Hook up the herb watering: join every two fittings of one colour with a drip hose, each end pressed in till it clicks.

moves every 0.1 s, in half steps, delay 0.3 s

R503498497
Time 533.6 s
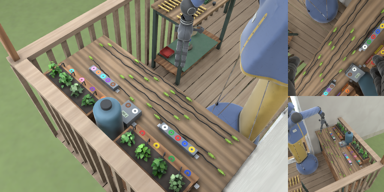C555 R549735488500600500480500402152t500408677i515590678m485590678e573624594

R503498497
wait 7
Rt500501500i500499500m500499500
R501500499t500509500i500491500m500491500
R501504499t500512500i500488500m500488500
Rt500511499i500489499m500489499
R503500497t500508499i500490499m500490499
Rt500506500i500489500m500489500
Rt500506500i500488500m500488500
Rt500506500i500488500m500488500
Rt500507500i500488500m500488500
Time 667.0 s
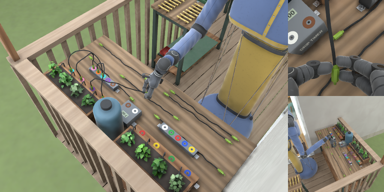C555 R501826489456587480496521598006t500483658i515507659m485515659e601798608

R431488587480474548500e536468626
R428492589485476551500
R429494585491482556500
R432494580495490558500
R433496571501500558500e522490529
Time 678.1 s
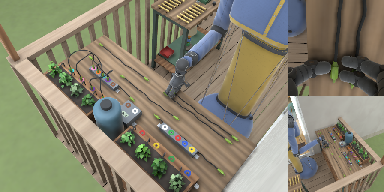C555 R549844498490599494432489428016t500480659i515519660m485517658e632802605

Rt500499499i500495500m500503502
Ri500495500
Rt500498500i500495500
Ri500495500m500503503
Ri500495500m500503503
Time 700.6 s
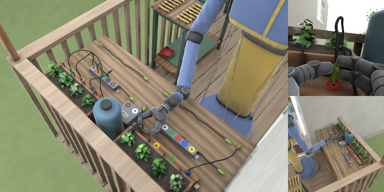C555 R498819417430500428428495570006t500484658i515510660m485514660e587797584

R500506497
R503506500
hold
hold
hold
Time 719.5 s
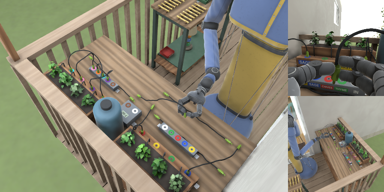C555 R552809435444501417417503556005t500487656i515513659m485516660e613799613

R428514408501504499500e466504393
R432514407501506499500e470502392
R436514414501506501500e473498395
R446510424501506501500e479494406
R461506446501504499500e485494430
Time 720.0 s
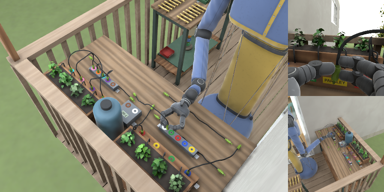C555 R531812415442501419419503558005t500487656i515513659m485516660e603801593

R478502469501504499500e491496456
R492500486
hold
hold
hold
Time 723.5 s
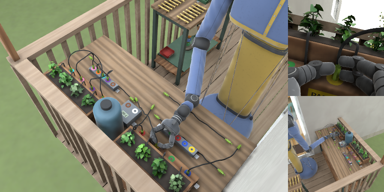C555 R518823397438506422422485560005t500487656i515513659m485516660e595799570

hold
hold
hold
Rt500517489i500485491m500481490
Rt500507496i500494496m500491495
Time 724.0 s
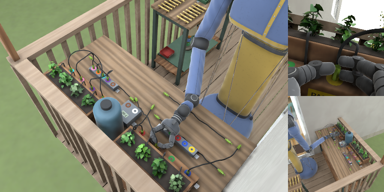C555 R518823397438506422422485560005t500487656i515513659m485516660e595799571

Rt500494501i500506500m500503499
Rt500489503i500510501m500507500
Rt500489503i500509500m500507500
Rt500492501
Rt500498500i500502500m500502500
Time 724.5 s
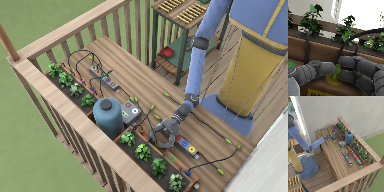C555 R518823397438506422422485561008t500485657i515515660m485516660e595799571

hold
R506496506t500501500i500499500
R513492513
R526482527
R542470546500502500500
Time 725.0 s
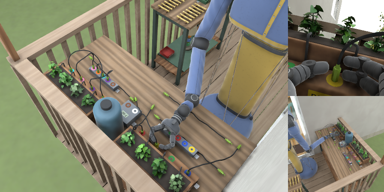C555 R518822397438506422422485560026t500475659i515523660m485523660e595799571

R556458566503504497500e533508566
R565446579509508494500e540508573
R567442586517510486500e549508567
R564444589526512478500e557508553
R534454592534514472500e550504532
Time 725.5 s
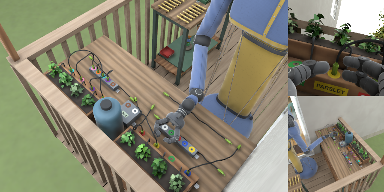C555 R526817407437508422422485561025t500476659i515522660m485523660e600801582

R493472596537516469500e530502510
R455490594540514472500e494500500
R431508590544508477500e456494498
R420514581548498484500e426488505
R421512574551486492500e409482513
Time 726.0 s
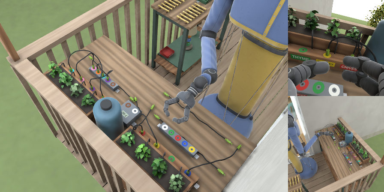C555 R535806434435543437426484566025t500476659i515522660m485523660e611802595

R428510567552478497500e418480516
R433508563551472498500e450486506
R435508560550468496500e503502483
R435508560548466495500e546516450
R435508560545464492500
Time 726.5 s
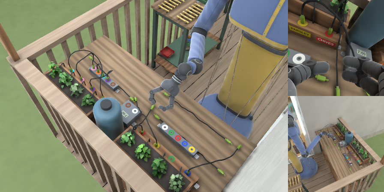C555 R515811455445572457419465547025t500476659i515522660m485523660e592798599

R437510558541464491500
R435512560538462488500
R433512563537460486500
R433514563534458486500
R434512561533456485500
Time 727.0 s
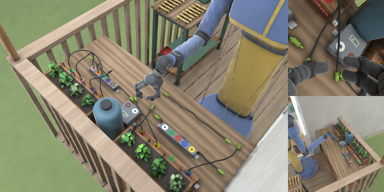C555 R499815470460587473409459505025t500476659i515522660m485523660e601801585

R438518557529456481500
R440526553526456478500
R451544542523462478500
R464562529520472478500
R481562518514482483500
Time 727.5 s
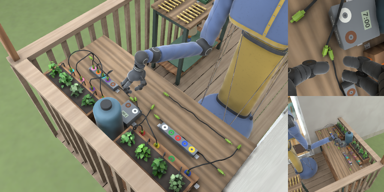C555 R480821489484598490413481454025t500476659i515522660m485523660e595797558

R491544508
R500522503501498499500
hold
hold
hold
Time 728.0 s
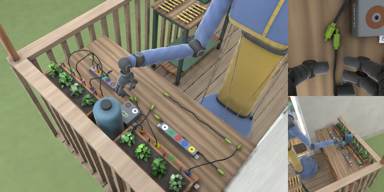C555 R473836495500600500423500436025t500476659i515522660m485523660e587794555

hold
R501508501
R501520501t500506497i500495498m500495498
R503528500t500503500i500497500m500497500
R503530500t500505498i500496499m500495499
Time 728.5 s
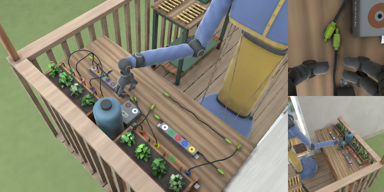C555 R473837495500600500423500436025t500476659i515522660m485523660e587794555

R503526500t500512494i500490496m500489496
R503516500t500501500i500499500m500499500
R503506500t500506498i500494498m500494498
Rt500494504i500504503m500505503
Ri500505504
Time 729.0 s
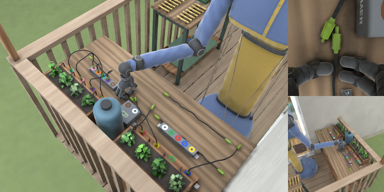C555 R473845495500600500423500436005t500486654i515514657m485514657e587795557

Rt500494503i500507504m500507504
Rt500502503i500500503m500499503
Rt500504502i500497502m500497502
Rt500505501m500496501
R504504501t500504500i500495500m500495500
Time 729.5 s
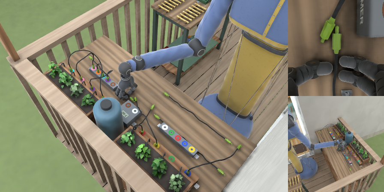C555 R473845495500600500423500436011t500482657i515516659m485516659e587794557

Rt500504500i500495500m500495500
Rm500495501
Rt500503500i500496500m500495500
Rt500499500i500495500m500495500
Rm500494500
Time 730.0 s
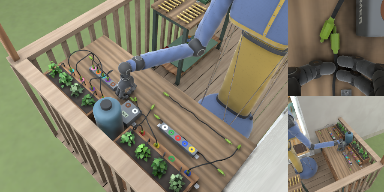C555 R473844495500600500423500436001t500487658i515511660m485511660e587794557

Ri500495500
Ri500495500m500494500
Ri500494500
Ri500499499m500498499
Rt500505498i500497498m500497498
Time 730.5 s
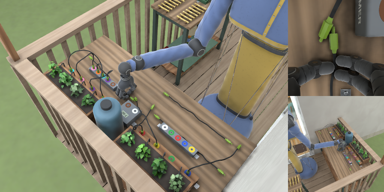C555 R473844495500600500423500436000t500485659i515508661m485507661e587794557

Rt500508496i500495497m500494496
Rt500509495i500493496m500493496
Rt500508496
Ri500494497
hold
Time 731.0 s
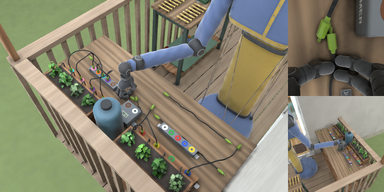C555 R473844495500600500423500436000t500486658i515507660m485506660e587794557

hold
hold
R511498509
R520494517
R528492526
R532490530
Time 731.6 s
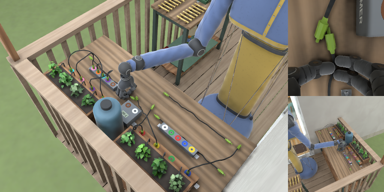C555 R473845495500600500423500436000t500487658i515507659m485506660e587795557

R529492536
R521494541
R508496543
R499496542
R494494542
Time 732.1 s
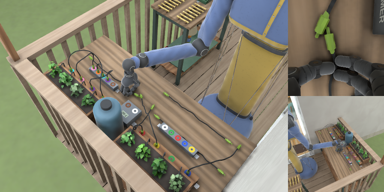C555 R480844503500600500423500436000t500487658i515507660m485506660e595798561

R494496540
R495496530
R497496520
hold
hold
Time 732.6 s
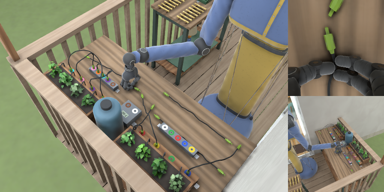C555 R478844514500600500423500436000t500487658i515507660m485506660e597798564

hold
hold
Rt500506497i500496498m500496498
Rt500499498i500504499m500504499
Rt500492500i500512500m500513500
Rt500489500i500514500m500516500
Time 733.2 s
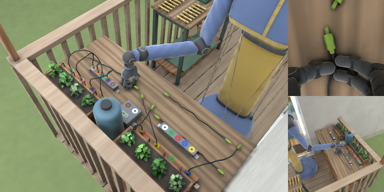C555 R478844516500600500423500436000t500487658i515507660m485506660e597798564

Ri500512501
Rt500496501i500506501
Ri500502500
hold
hold
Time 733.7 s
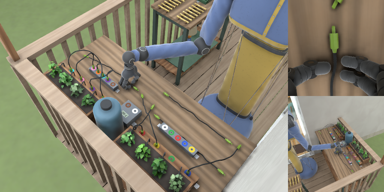C555 R478844516500600500423500436021t500477658i515520660m485521660e597798564

hold
R504484499499508504500
R507466499494520511500
R510456499490534515500
R511460497490544513500
R509468497489552508500
R506474497490554504500
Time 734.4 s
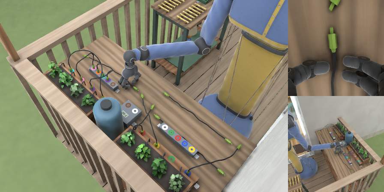C555 R478841516496600498419496442024t500476659i515522660m485523660e599799566

R507476496492554500500
R507478496493552496500
R507480499493554496500
R509478497493554496500
R509478497493554496500
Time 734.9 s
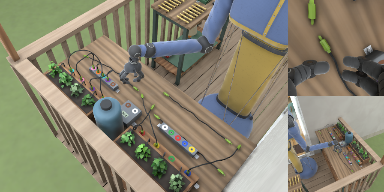C555 R480833515488599494402487485024t500476659i515522660m485523660e603800571

R509478494493552496500
R507480496493552496500
R507482496493554496500
R509484497494554494500
R510484496496552496500
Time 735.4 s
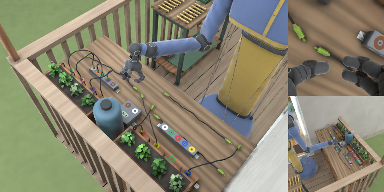C555 R481828514489599493409493540024t500476659i515522660m485523660e599800575

R509484497494552497500
R507484496493554496500e490498504
R507486496493554496500
R509488494494554494500
R509490497494554494500
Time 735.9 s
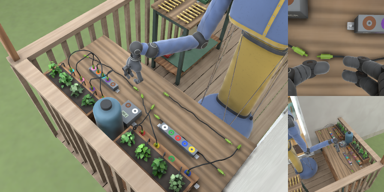C555 R483825513490599493440500580024t500476659i515522660m485523660e595799581

R507492496496552496500
R506494497496552496500
R507496496493554496500
R509498497493554496500
R507500499496554496500
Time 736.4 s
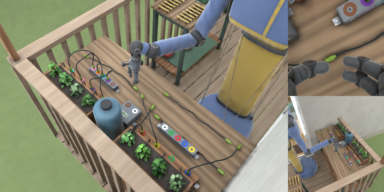C555 R484823512491599493481505598024t500476659i515522660m485523660e591798585

R506502497496554496500
R504506499496554496500
R506514497496550496500
R506520497496546496500
R506524497497534497500
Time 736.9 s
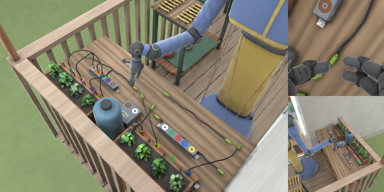C555 R485824511491599493537510592024t500476659i515522660m485523660e585796590

R504524499500516500500
R506518500
hold
R503498500
hold
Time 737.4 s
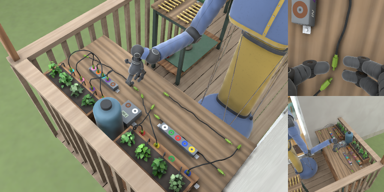C555 R486831511492599493563510577024t500476659i515522660m485523660e585796590

hold
R500508497501504496500
R497522494504510490500
R497532491506512486500
R496534493504512485500
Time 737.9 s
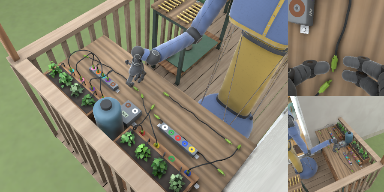C555 R486832511492599494563510577024t500476659i515522660m485523660e586797589

R499528493503508489500
R503520497
R504514501
R503512503
R503508500
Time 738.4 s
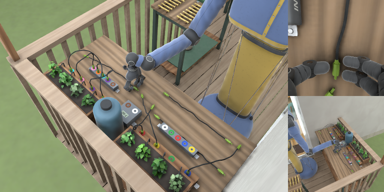C555 R485842509503600498570499571024t500476659i515522660m485523660e582796583

R501504499
R501502499
hold
Ri500500501
hold
Rt500504500i500497501m500496500
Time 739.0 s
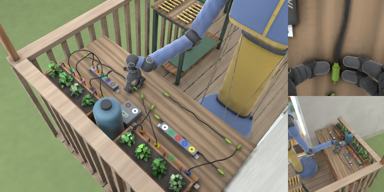C555 R485845509503600498570500571023t500477658i515522659m485523660e584796582

Ri500496501m500495500
Ri500496501
Rt500503501i500496501m500496501
Ri500496501m500496501
Rt500503501i500496501m500495501
Rt500498500i500496501m500501500
Ri500496501m500501500
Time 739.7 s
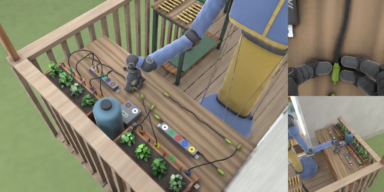C555 R485845509502600498570500571014t500481658i515518659m485518660e583796582

Ri500495500
hold
Ri500496501
Ri500496501
Ri500496501
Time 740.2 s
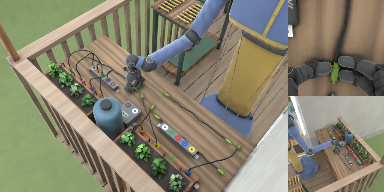C555 R485845509503600498570500571012t500480658i515512659m485517660e583796582

Ri500496500
Ri500495500
hold
Rt500505499i500498499m500497499
Rt500514494i500491495m500490495
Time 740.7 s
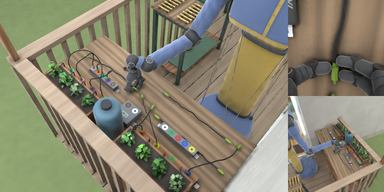C555 R485844509503600498570500571011t500479658i515509660m485517660e583796582

Rt500522487i500485490m500483490
Rt500523485i500482488m500481489
R503498500t500522486i500482489
R504490499
R506476500499498501500
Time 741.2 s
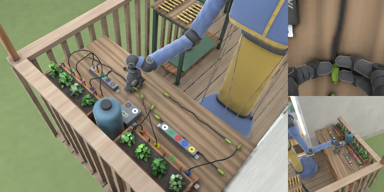C555 R485845509503600498570500571006t500483657i515508659m485515659e583796582

R510454504497492506500t500520488i500482490m500482491
R517436509496484513500t500517490i500484491m500484492
R522432512494468517500t500516491i500485492m500485493
R525434512493456521500t500519489i500483490m500483491
R527444507495450524500t500521486i500481488m500481489
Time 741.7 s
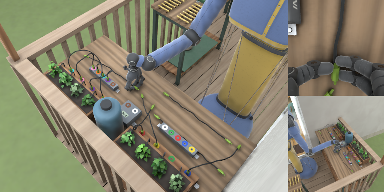C555 R486839509500600497567503574005t500484657i515508660m485515660e584796587

R530452502498448524500t500522485i500480487m500480488
R534460498501446521500t500522486
R540466495503446520500
R545470489507446516500
R550474485510446513500
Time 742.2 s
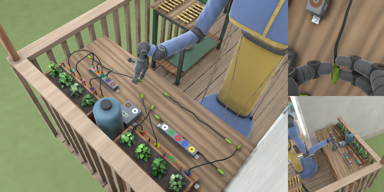C555 R492824511483598489529516594005t500484657i515508660m485515660e598800594

R554478484511446511500
R557482481511448514500
R565484478505452523500
R571482476498458530500
R565484478494474528500
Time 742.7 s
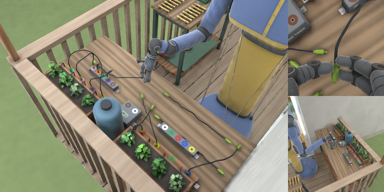C555 R503818509477596485482511598005t500484657i515508660m485515660e606801598

R553486482491488525500
R544488485488494522500
R544490482487496521500
R547488477486496522500i500481488m500481489e471472579
R551490475484496524500t500518489i500483490m500483491e467472563
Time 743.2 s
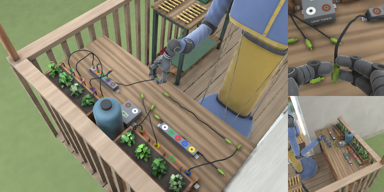C555 R520815503458588475451501587005t500484657i515508660m485515660e615798621

R556490474484496524500t500517490i500484491m500484492e525494523
R561492474484498524500e568508509
R565492470483498528500t500519488i500482489m500482490e576504518
R574496461478496535500t500521486i500480487m500480488e569492534
R581500454474494542500t500522486i500479487e562486540
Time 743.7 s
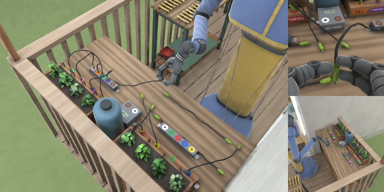C555 R531813497442573463448502585005t500484658i515508660m485515660e611793634

R586504450471492545500e553488535
R586504447468492545500m500480488e541494522
R590506443467492546500e531498506
R593506441467490546500
R597504434473488535500
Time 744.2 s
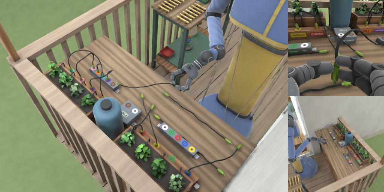C555 R551812485425540448444502583005t500484658i515508660m485515660e629792639

R599504429481488524500e527516457
R596502421490490513500i500480488m500481489e529520444
R589502416496490504500e531520440
R582502409500490500500t500519488i500482489m500482490e529518435
R575500405500490500500t500517490i500483490m500484491e526516430
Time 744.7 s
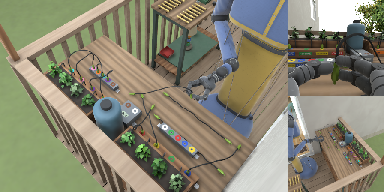C555 R576812468422502437437502578005t500484658i515508660m485515660e639796628

R575500402500490500500t500520488i500482488m500482490e525514425
R574502403501490499500t500522486i500480487m500480489e510514424
R574502403501490499500t500523485i500479486m500480488e491516419
R569500402500490500500e490514418
R559500398500488500500e501508415
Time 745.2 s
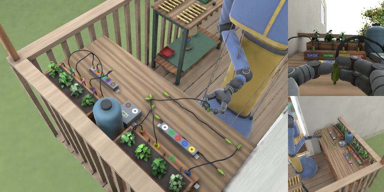C555 R597813442428501431431503572005t500484658i515508661m485515660e647800608

R545500392501488499500e503504414
R504500393501488499500e479506418
R460498399501488499500e452506424
R425496408503488500500e430506437
R408496422501490501500e420502449
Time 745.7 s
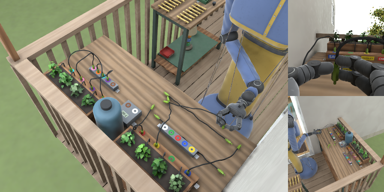C555 R612813417433501425425503567005t500484658i515508661m485515661e647802588

R395496446500490500500e411502469
R386492466501490499500e403500489
R379492487501490499500e399498506
R376490498500492500500e402494514
R375492504500494500500e406490516
